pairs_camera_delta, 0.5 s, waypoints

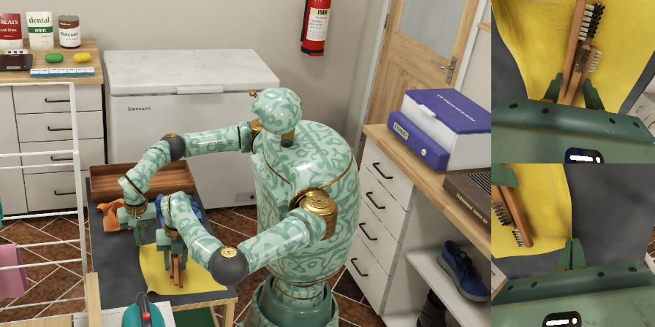R -323 237 1734, -1 85 53, -96 15 -25, 2. L -207 300 1670, -7 86 50, 98 -3 19, 39. Base. Camera 1132, 8 -86 -50

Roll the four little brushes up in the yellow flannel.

R: position x=+0 y=+0 z=+0 grip=+1 | L: position x=-8 y=-2 z=+2 rotation rx=+0.5 ry=-4.7 rz=-2.9 grip=-5 | base forward=+0 left=+0 turn_left=+0.0
